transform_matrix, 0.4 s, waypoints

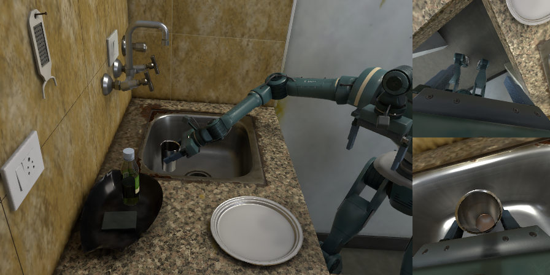R 516 -690 796, 57 -57 -58, -70 -71 1, 67. L 347 -63 1059, 0 0 -100, 0 -100 0, 110. Camera 1224 161 1554, -62 -58 -52, -71 70 7
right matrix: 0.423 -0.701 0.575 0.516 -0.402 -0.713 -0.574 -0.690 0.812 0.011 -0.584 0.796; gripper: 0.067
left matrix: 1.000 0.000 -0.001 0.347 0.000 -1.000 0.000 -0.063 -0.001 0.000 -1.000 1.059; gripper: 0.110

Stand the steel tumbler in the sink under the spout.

right matrix: 0.423 -0.700 0.575 0.520 -0.402 -0.714 -0.573 -0.691 0.812 0.011 -0.584 0.758; gripper: 0.057
left matrix: 1.000 0.000 -0.001 0.347 0.000 -1.000 0.000 -0.063 -0.001 0.000 -1.000 1.060
